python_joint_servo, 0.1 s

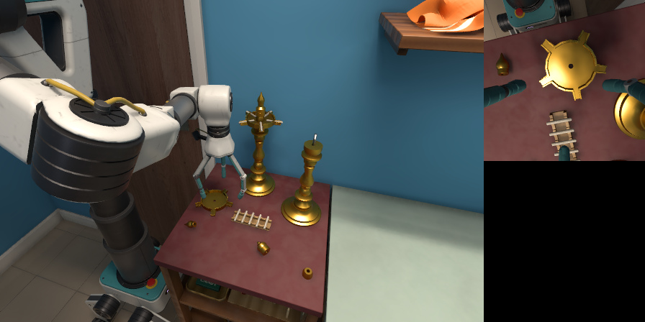R joints 71 14 -108 113 64 -77 58, 383 88 96, -1 0 -100, 68 73 0, 112, tips 0 -62 199, 54 31 200, -54 31 200. Torso joints 523. Camera 619 -446 638, -24 76 -60, 95 30 -1
arm.servo_j([1.239, 0.248, -1.887, 1.971, 1.114, -1.349, 1.007])
arm.gripper.move(0.112)
arm.move_thumb(0.000, -0.062, 0.199)
arm.move_index(0.054, 0.031, 0.200)
arm.move_middle(-0.054, 0.031, 0.200)
torso.move(0.523)

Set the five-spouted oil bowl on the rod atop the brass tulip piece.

arm.servo_j([1.151, 0.191, -1.969, 1.930, 0.997, -1.311, 1.073])
